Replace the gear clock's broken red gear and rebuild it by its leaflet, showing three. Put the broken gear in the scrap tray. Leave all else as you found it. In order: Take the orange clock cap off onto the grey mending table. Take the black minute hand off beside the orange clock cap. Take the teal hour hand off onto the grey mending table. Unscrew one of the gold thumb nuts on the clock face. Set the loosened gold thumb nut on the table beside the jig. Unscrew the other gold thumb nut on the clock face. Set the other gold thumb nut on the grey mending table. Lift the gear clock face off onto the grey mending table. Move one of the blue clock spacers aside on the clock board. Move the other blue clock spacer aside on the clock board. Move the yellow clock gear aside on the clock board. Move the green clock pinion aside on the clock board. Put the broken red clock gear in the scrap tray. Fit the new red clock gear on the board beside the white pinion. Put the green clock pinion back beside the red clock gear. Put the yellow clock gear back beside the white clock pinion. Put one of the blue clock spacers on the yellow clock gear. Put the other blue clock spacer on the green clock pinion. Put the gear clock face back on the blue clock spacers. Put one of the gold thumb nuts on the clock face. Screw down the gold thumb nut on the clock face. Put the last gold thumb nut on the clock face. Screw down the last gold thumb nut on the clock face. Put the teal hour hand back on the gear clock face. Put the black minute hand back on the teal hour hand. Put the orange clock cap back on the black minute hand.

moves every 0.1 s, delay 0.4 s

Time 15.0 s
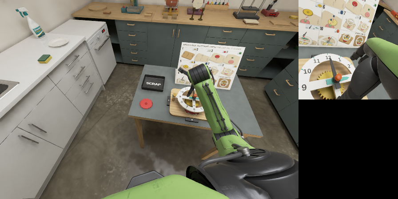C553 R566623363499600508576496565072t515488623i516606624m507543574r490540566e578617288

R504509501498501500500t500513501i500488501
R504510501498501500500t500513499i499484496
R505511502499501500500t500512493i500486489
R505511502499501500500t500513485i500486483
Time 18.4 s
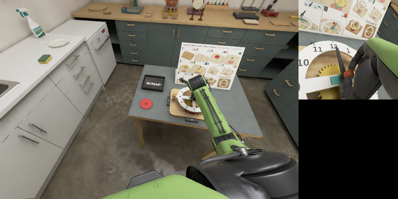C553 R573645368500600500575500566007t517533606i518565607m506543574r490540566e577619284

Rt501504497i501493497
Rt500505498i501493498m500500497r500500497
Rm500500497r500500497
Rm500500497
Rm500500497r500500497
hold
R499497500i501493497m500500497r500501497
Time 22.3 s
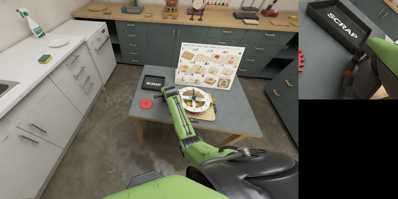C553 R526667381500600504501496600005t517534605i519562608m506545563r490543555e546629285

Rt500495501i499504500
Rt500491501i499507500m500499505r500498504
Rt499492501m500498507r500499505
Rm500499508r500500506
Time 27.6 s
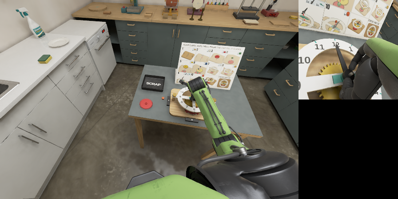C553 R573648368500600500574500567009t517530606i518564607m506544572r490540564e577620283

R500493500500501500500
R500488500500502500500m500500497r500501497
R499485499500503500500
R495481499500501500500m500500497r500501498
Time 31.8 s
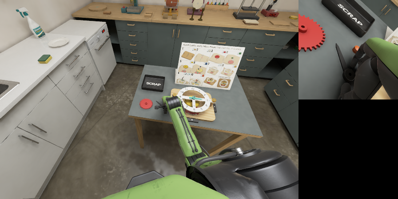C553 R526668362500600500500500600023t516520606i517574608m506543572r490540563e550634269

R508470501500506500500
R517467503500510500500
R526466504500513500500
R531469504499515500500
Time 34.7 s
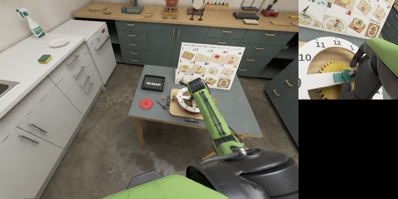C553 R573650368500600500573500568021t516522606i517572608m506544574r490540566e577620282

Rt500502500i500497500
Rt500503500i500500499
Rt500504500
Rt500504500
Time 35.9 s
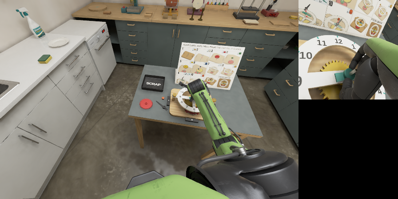C553 R573651368500600500572500569010t517530606i518565607m507544573r490540565e577621282

R499499500m500500497r500500497
R499496500i501492497m500500497
R499492500500501500500
R500487500500503500500m500500497r500501498
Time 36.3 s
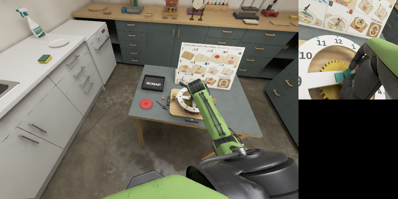C553 R573651368500600500572500569009t518531606i518565607m507544569r490540561e577621282

R499483500500503500500
R498478499500504500500
R496475499m500501498r500501499
R486481496500496500500
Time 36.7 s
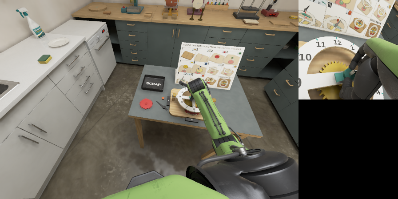C553 R573649368500600500573500568009t518531606i517565608m507544566r490540559e577620282

R476491494500488500500
R469501492500484500500r500501499
R468504493500482500500
R467507493500482500500
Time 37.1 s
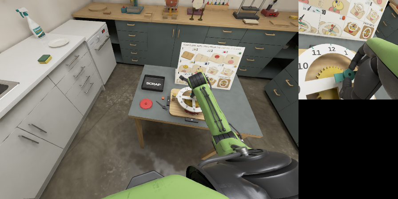C553 R572640368500600500576500565009t518531606i517565608m507544563r490542557e577619286

R467508493500482500500
R466509493500481500500
R465510492500481500500
R465511492500482500500
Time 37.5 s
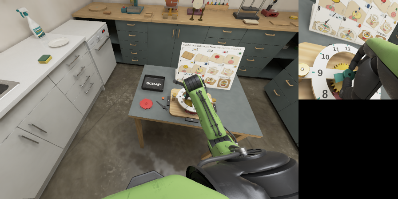C553 R560640365500600500559500581009t518531606i517564608m507545562r490543556e573622283

R464513492500482501500
R463515492501482501500
R462517492501482500500
R462519491500482500500
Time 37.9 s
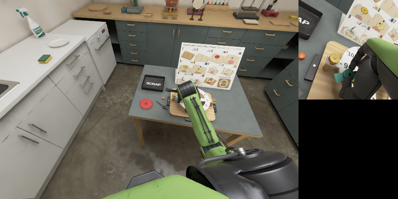C553 R546644362501600500535500594009t518531606i517564608m507545562r490543556e566627278

R460522491500482500500
R458525491500482500500
R459527490500482500500
R464525491500485500500
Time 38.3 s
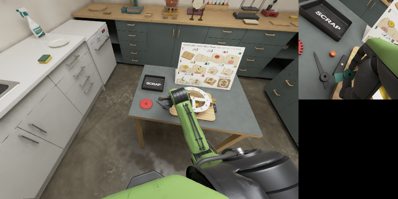C553 R532651359500600501510499599009t518531606i517564608m507545562r490543556e557632272

R472524493500489501500
R483520496500494501500
R493516498
R498509500
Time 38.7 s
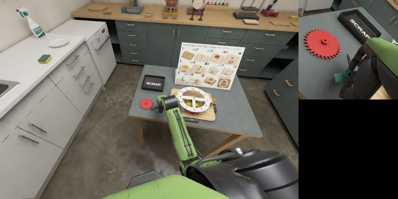C553 R516661355500600501484500599009t518531606i517564608m507545562r490543556e544635266

hold
hold
hold
Rt500503499i501496498
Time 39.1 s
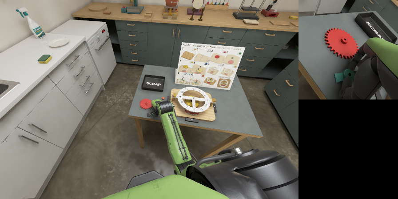C553 R510668354500600501477499597009t518531606i517564608m507545562r490543556e539636262

Rt500500501i500500501
Rt500498500i500502500
Rt500497500i500503500
Rt500496500i500504499
Rt499492501i499507500m500499503r500499502
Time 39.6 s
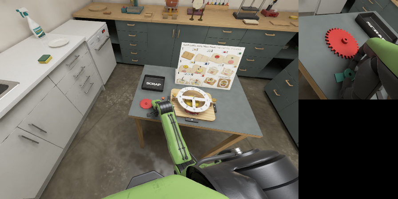C553 R510668354500600501477499597010t518530606i518564608m507545562r490543556e538636262

Rt499490501m500499507r500499505
Rt498491501m500499509r500499505
Rt499497500r500499506
Rt500501500m500500505r500499505
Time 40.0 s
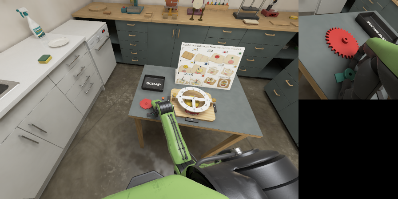C553 R510669354500600500477499597015t518527606i518568608m507545563r490543556e538636262

R500498500r500499504
R500494500
R500490500r500500501
R500487500r500500501
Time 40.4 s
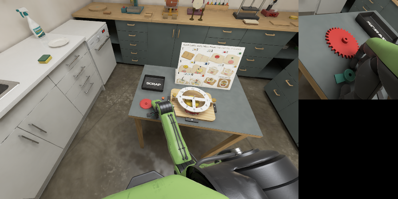C553 R510669354500600500477499597025t516518607i517573608m507543572r490541562e538636262

R500483500
R500476500
R500472500
R500471500500500500500
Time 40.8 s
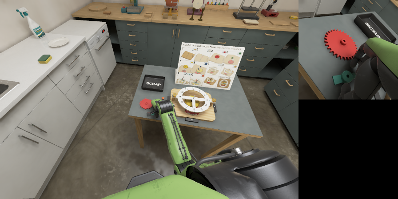C553 R510666354500600501477499597024t516520607i517573608m507543574r490541565e538636262

R500475500
R500481500
R500488500
R500494500
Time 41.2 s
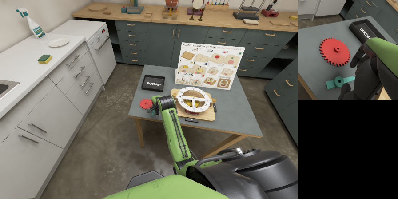C553 R510656354500600501477499597024t516520607i517573608m507544574r490540566e538635265

hold
hold
B500500499
B500500490
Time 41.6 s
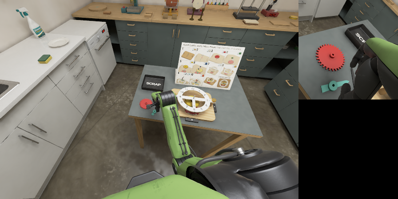C553 R510649354500600501477499597024t516520607i517573608m507544574r490540566e537635268

B500500474
B500500456
R501500500 B500500442
R501500500500501500500 B501500434
R501500500 B501500432
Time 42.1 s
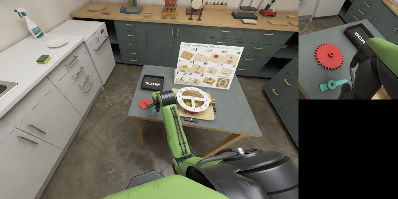C553 R510649354500600501477499597024t516520607i517573608m507544574r490540566e537635269

B501500436
B500500447
B501500463
B501500482
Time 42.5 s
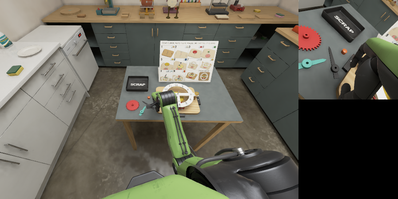C553 R510649354500600501478499598024t516520607i517573608m507544574r490540566e536635269

R498500500
R498500501500499500500
hold
R500499500500500500500
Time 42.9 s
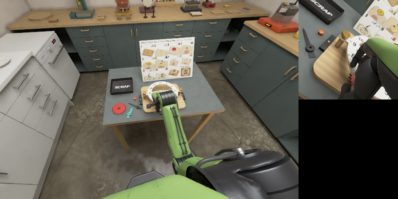C553 R510649354500600501478499598024t516520607i517573608m507544574r490540566e537635269

hold
R500500500
hold
hold
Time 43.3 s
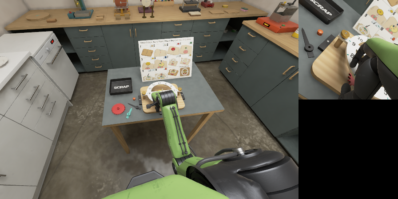C553 R510649354500600501477499597024t516520607i517573608m507544574r490540566e537635269

R500494499
R500489499
R499485500
R499487500
R500491500
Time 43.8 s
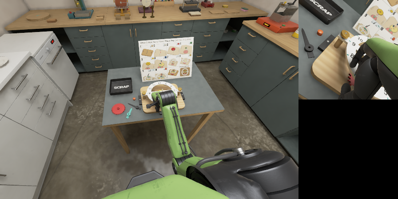C553 R510649354500600501478499597024t516520607i517573608m507544574r490540566e537635269

hold
hold
hold
Rt500500501i500501502m500500501
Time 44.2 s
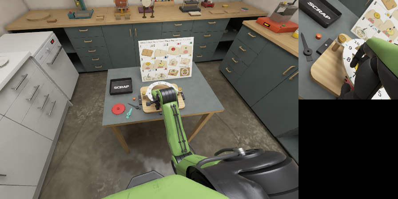C553 R510644353500600501478499597024t516520607i517573608m507544574r490540566e536634271

Rt501495508i499508510m499501512r500499505
Rt502485515i501520516m498510532r499501525
Rt500474516i502526514m498538547r498527550
Rt499473508i504520506m498559537r497554549
Rt498484502i504508501m500545519r498563528
Rt498492498i503504499m500526502r500538507
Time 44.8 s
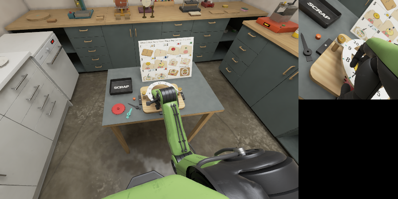C553 R510643353500600501478499597026t517519609i516576612m506543577r490540567e536634271

Rm500511499r500517499
Rm500508500r500507499
hold
hold
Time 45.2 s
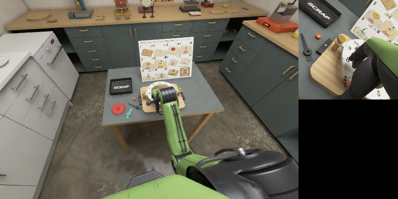C553 R510643353500600501478499597093t517490624i519601626m504595626r487587623e536634271

R496498505500499500500t500512501i500494501m500492500r500494500
R492497511t500517502i500488501m500488500r500489500
R489495517500498500500t500515501i500487501m500489500r500489500
R488495520500497500500t500512500i500489500m500488500r500489500
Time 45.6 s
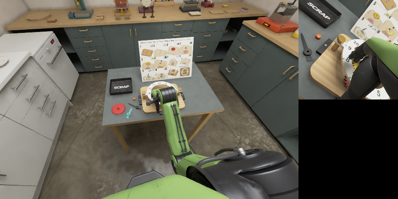C553 R510643353500600501478499597096t515488623i521606624m504607625r487606622e536634271

R487494521500497500500t500504500i500489500m500488500r500489500
R487494521500497500500t500506500i500496500m500490500r500490500
R487494521500497500500t500503500i500496500m500495500r500496500
R487495521500497500500t500503500i500499500m500501500r500497500
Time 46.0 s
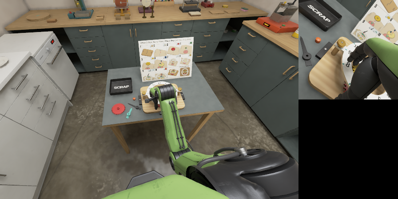C553 R507642357500600500476500597078t515502625i521594626m504596625r487596622e534633275

R486496521500497500500t500507500i500496500m500500499
R487497521t500501500i501500500m500499500
R488503519500498500500t500505500i500497500m500496500
R490509516t500497500i500499500m500499500
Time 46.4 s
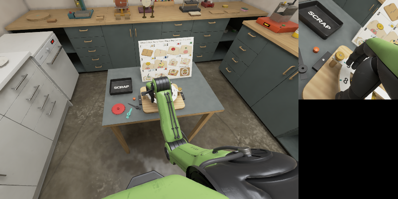C553 R502640366500600500472500596061t515509625i521586626m504584626r487585622e529629284

R493513509501499500500
R497513503i500501500
R500509499
hold
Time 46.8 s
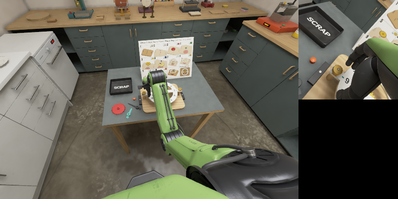C553 R497639375500600500468500595056t515513625i521583626m504583625r488583622e525624291

R500500500
hold
hold
hold
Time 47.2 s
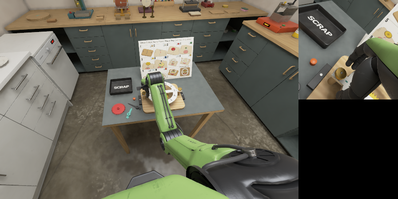C553 R495644377500600500467500595057t515511625i521583626m504583625r488583622e525624291

R501504500
R502508498500501500500
R505507492
R504502486500500500500
R497500487500497500500
R487500490500495500500i500497500
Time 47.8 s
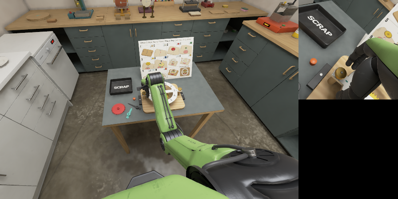C553 R495644377500600500467499595058t515511625i521583626m504583625r488583622e525624291

R481500491499493500500i501494500
R480500489499492500500i501491500
R480500488499492500500i500493500m501496500
R482501489500493500500i500498500m501492500
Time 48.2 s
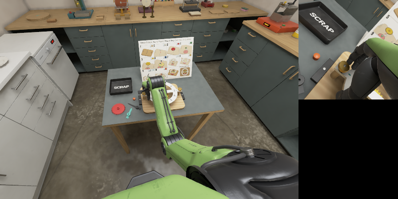C553 R496646373500600501467499594060t515511625i520588625m504583625r487583622e526627287

R484501498500495500500i500501500m500493500
R490502508i500502500m500498500r502494500
R503500515499503500500i500502500m500501500
R518500516500508500500r500499500
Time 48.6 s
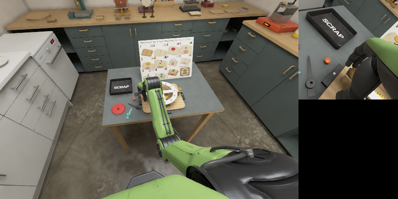C553 R489646370500600500458500591059t515511625i521581625m504587625r486587622e521626285

R527500514500511500500r500501500
R527499510500511500500
R520499499500507500500r500501500
R510500489
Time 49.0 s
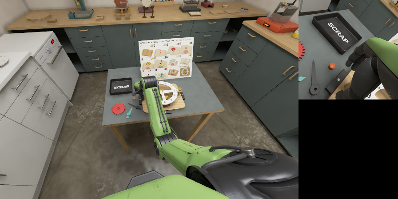C553 R486646372500600500456500590057t515510625i521582625m504582625r488583622e519625287

R497500486500498500500
R487500490500494500500
R482500491500492500500i501494500
R480500490500492500500i501491500
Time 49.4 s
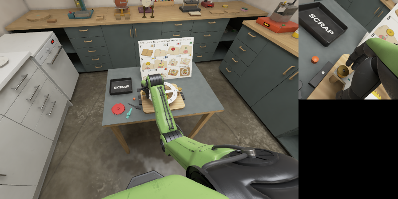C553 R495646376500600500468500595057t515511625i521583625m504583625r488583622e525625289

R480500487499492500500i500493500
R481500489499493500500i500498500m502493499
R484501498499495500500i500501500m501493499
R490502508i500502500m500498500r501494500
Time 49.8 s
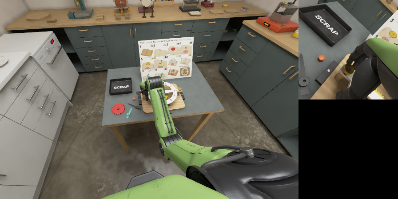C553 R493646372500600501463499593061t515511625i521587625m503586626r488583622e523626286

R504500515500503500500m500501500r500496500
R518500516500508500500r500499500
R526500514500511500500m500501500
R527499510501510500500r500501500
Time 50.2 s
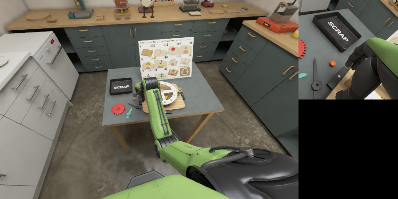C553 R486646369500600500455500589056t515510625i521581625m505582625r487586622e519626285

R520499499501507500500
R510500488500502500500
R497500487500498500500
R487500490500495500500
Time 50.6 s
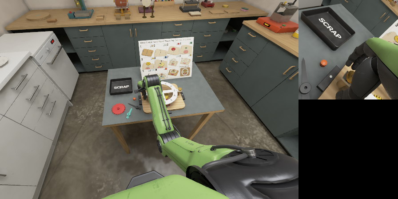C553 R491647375500600500463500593057t515511625i521582625m504583625r488583622e522624289

R481500491500493500500i501494500
R480500489499492499500i501492500
R480501487499492499500i500493500
R482501489500492500500i500499501m501493500
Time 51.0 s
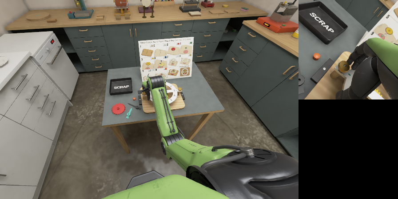C553 R496646373500600501467499595060t515511625i520588625m504583625r488583622e526626287

R484501498m500494500
R489501508i500502500m500498500r502494500
R503500515499503500500m500501500r501496500
R518500516500508500500r500499500
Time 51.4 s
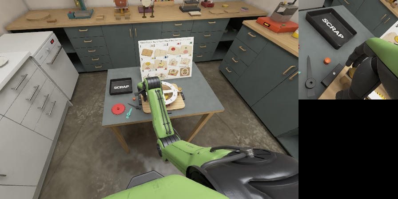C553 R489646370500600500458500591059t515511625i521581625m504587626r486587622e521626285

R527500514500511500500
R527499511500510500500
R518499506500507500500
hold
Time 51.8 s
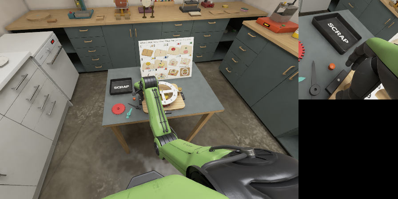C553 R486646372500600500456500590057t515511625i521582625m504582625r488583622e519625287

hold
hold
R502500492
R503500484500499500500
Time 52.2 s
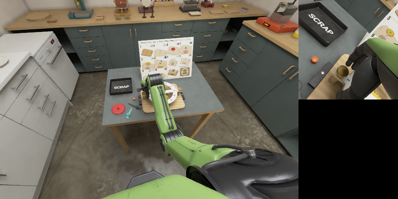C553 R495646377500600500468500595058t515511625i521583625m504583625r488583622e525625290

R496500484500497500500
R487500489500494500500
R481500490500492500500i501492500
R480500489499492500500i501490501
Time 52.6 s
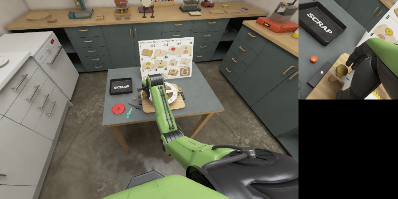C553 R496646376500600500469500595058t515511625i521583625m504583625r488583622e526625289

R480501487499492500500i500492500m501495499
R482501489499493500500i500498500m501491499
R484501497499495500500i500502500m501492499
R490501508m500498500r502492500
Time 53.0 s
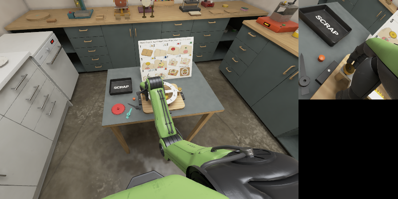C553 R492646371500600501463499593062t515511625i521587625m503588626r488583622e523627285

R504500515500503500500m500501500
R518500516500508500500r500499500
R526501514500511500500r500501500
R527499510500510500500
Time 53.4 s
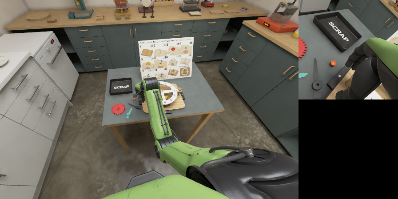C553 R486646369500600500454500589056t515510625i521581625m504582625r487587622e519626284

R520499499500507500500
R510500488
R497501486500498500500
R488500489500494500500
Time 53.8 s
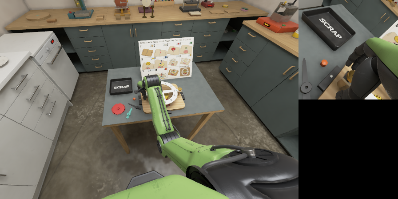C553 R491647375500600500462500593057t515511625i521583626m504582625r488582622e522625288

R482500490500492500500i501492500
R480501489500492500500i501490500
R479501487499492500500i500491500
R481501488499492500500i500498500m502491500
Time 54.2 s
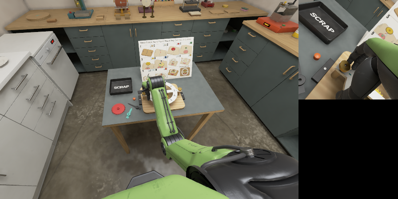C553 R496646373500600500467500595061t515511625i520590625m504582625r488583622e526627286

R484501497i500501500m501492500
R490501508i500503500m500498500r501492500
R504499515500503500500i500502500m500501500
R518500516500508500500r500499500
